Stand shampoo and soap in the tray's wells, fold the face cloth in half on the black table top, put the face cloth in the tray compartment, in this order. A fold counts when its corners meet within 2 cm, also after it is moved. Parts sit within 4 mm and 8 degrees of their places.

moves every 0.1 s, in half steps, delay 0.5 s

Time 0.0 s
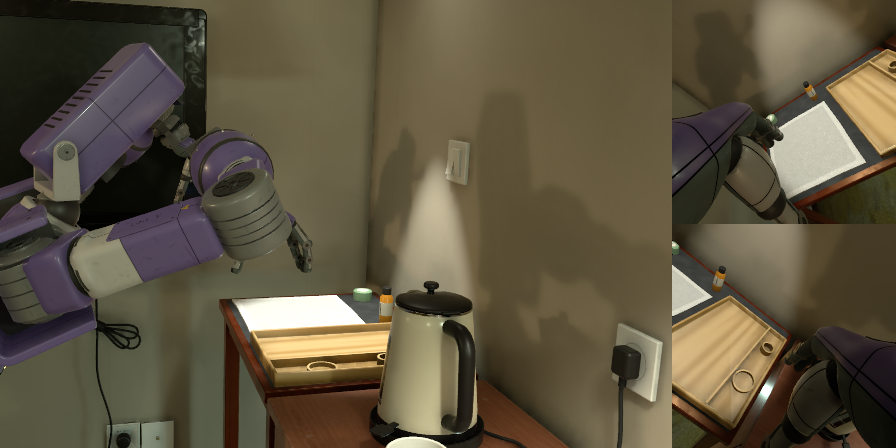C510 R480575568500600500593500537096t515488623i521606624m504606625r487607622e479539487 L436560654500600500407500463096t515512623i521394624m504394625r487393622e357557664

hold
R502502504500502500500
R510508518504510500500
R523520541512524503500e511520538
R536536566518538505500e517538563
R545552588524550503500e516550586
R548566600529560499500e509558605
R540576601533564497500e500570607 Le502500501
R530586598535564494500e490578608
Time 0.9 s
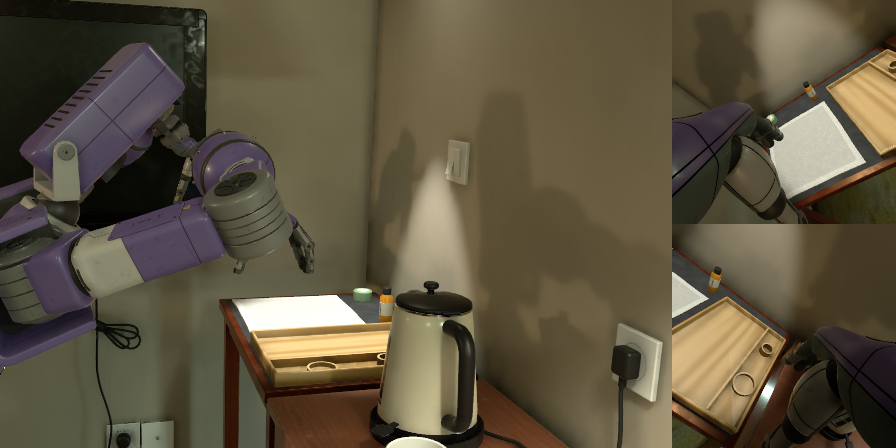C510 R482577573499600504596500528096t515488623i521606624m504606625r487607622e480541492 L436560654500600500407500463096t515512623i521394624m504394625r487393622e357557664

R519580586533558493500e482576595
R508568569530550491500e476568582
R499550549523538491500e477552559
R497532531516524494500
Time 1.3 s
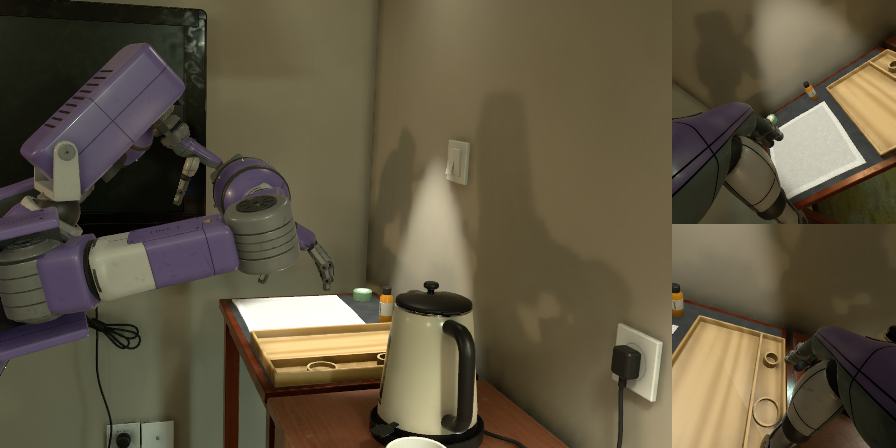C510 R492590594503597524599500486096t515488623i521606624m504606625r487607622e482553513 L436560654500600500407500463096t515512623i521394624m504394625r487393622e357558664

R499514513
hold
hold
hold
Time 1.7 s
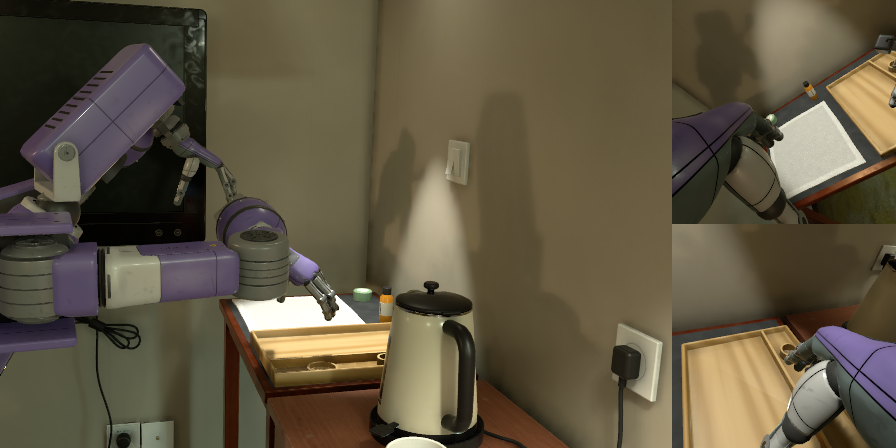C510 R495605610521590539587501451096t515488623i521606624m504606625r487607622e477567530 L436560654500600500407500463096t515512623i521394624m504394625r487393622e357558664

B502500501
B510498507
B523495516
B537493526
B548491534
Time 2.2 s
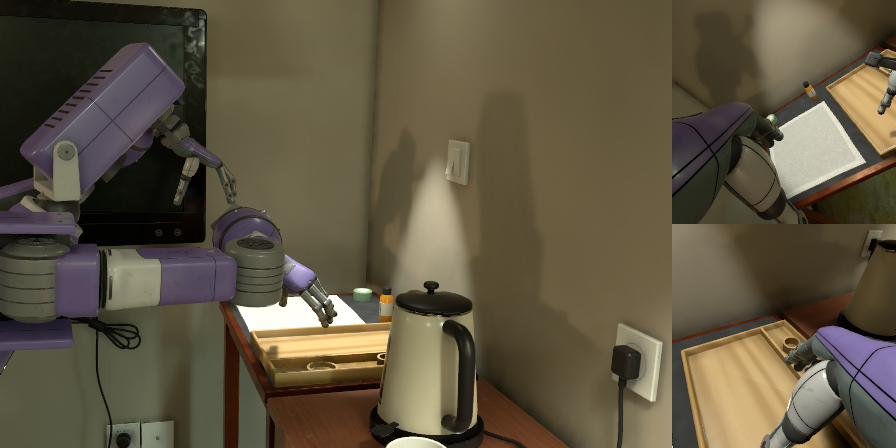C510 R495606612524588541585502447096t515488623i521606624m504606625r487607622e476569532 L436560654500600500407500463096t515512623i521394624m504394625r487393622e357558664

B556490540
B558490541
B557490540
B551491537
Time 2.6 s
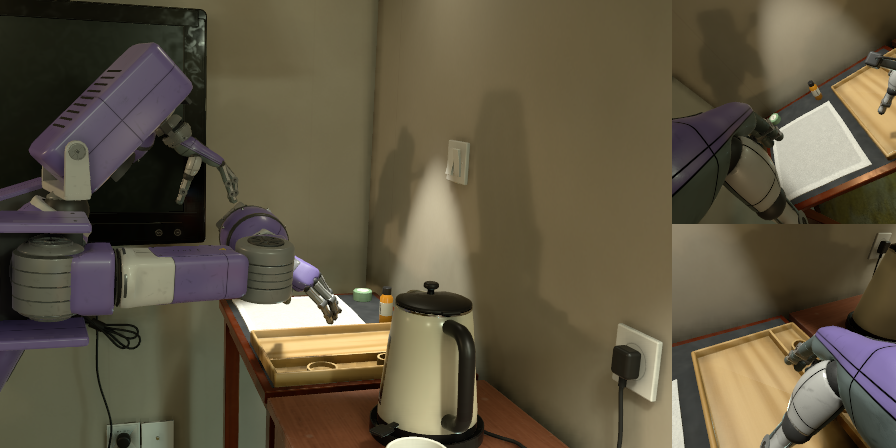C510 R500606618522588542587502451096t515488623i521606624m504606625r487607622e485569539 L439560658500600500409500459096t515512623i521394624m504394625r487393622e360558665

B542493530
B531494523
B516497512
hold
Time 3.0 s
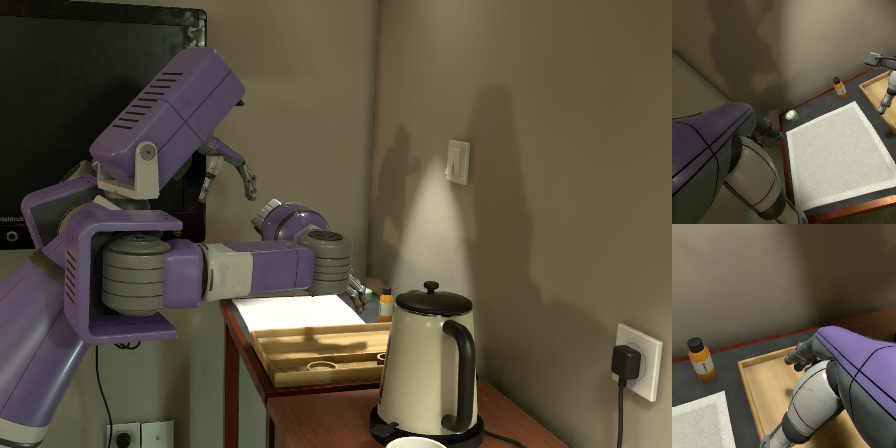C510 R513606640516588544592502462096t515488623i521606624m504606625r487607622e508569559 L449560672500600500414500448096t515512623i521394624m504394625r487393622e369558669

hold
hold
hold
R503502500
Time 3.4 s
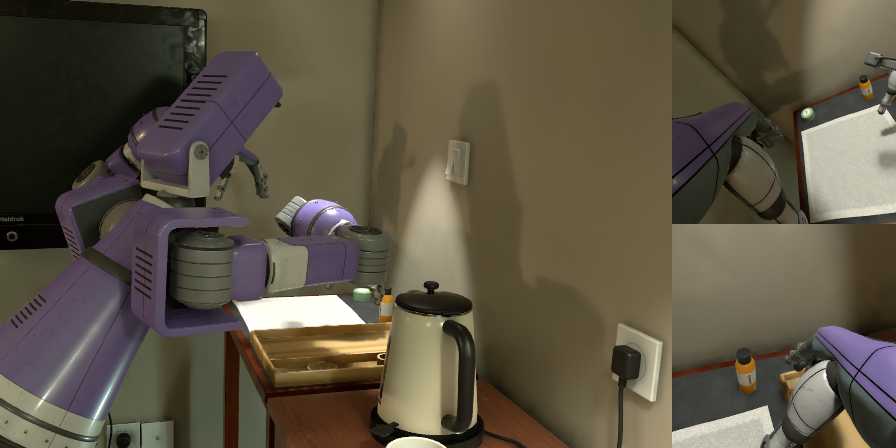C510 R520607653513588545595502468096t515488623i521606624m504606625r487607622e519569570 L453560680500600500418500443096t515512623i521394624m504394625r487393622e373558671

hold
hold
hold
hold
